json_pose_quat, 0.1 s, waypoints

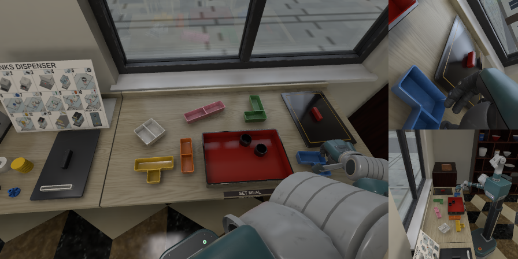R 122 -619 73, -12 -32 -94, 85 -52 7, 17, tips 15 31 124, 23 63 125, 6 63 126, -10 40 66, -21 39 59. Base. Head -29 56. Camera 111 -40 702, 49 -27 -83, -49 -87 0
{"arm": {"position": [0.122, -0.619, 0.073], "rotation": [0.113, 0.861, 0.479, -0.130], "gripper": 0.017, "thumb": [0.015, 0.031, 0.124], "index": [0.023, 0.063, 0.125], "middle": [0.006, 0.063, 0.126], "ring": [-0.010, 0.040, 0.066], "little": [-0.021, 0.039, 0.059]}, "base": [0.000, 0.000, 0.000], "head": [-0.508, 0.975]}

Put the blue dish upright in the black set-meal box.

{"arm": {"position": [0.122, -0.619, 0.049], "gripper": 0.016, "index": [0.024, 0.062, 0.125], "middle": [0.006, 0.063, 0.125], "ring": [-0.010, 0.040, 0.065], "little": [-0.021, 0.039, 0.060]}, "base": [0.000, -0.001, 0.000], "head": [-0.503, 0.975]}
